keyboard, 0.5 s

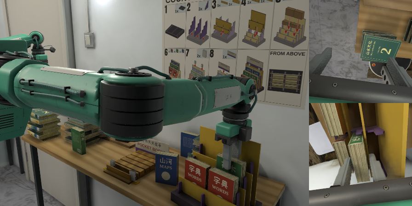R 217 335 660, -1 100 0, 75 1 67, 34. L -637 187 1415, 1 100 1, 73 0 -69, 110. Base. Camera 1283, 0 24 97, 100 1 0

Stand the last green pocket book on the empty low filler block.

R> r66 z16
